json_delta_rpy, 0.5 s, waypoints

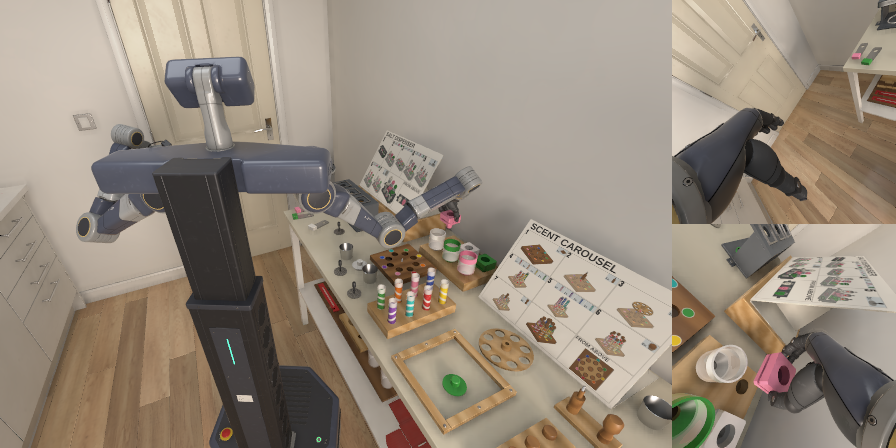R 403 -676 167, 16 -31 -94, 89 46 0, 51, tips 15 14 124, 24 79 125, 6 79 125, -9 41 58, -21 40 53. L 352 367 326, 0 0 -100, -100 0 0, 96, tips 15 12 123, 21 -106 124, 4 -106 125, -13 -107 122, -28 -104 102. Base. Camera -736 -350 803, 86 8 -51, 8 -100 -4

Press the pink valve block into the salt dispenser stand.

{"right": {"position": {"x": 6.5, "y": 108.9, "z": 34.0}, "rotation": {"roll": 0.3, "pitch": 0.1, "yaw": 0.1}, "grip": 0.37, "thumb": {"thumb_x": 1.2, "thumb_y": 22.1, "thumb_z": -4.0}, "index": {"index_x": -1.0, "index_y": -11.2, "index_z": -1.1}, "middle": {"middle_x": -0.2, "middle_y": -11.5, "middle_z": -2.8}, "ring": {"ring_x": -1.0, "ring_y": 1.2, "ring_z": -1.2}, "little": {"little_x": 0.1, "little_y": 0.7, "little_z": -0.9}}, "left": {"position": {"x": 0.0, "y": 0.4, "z": -0.1}, "rotation": {"roll": -0.1, "pitch": -0.1, "yaw": 0.0}}, "base": {"forward": -0.2, "left": 0.0, "turn_left": 0.0}}
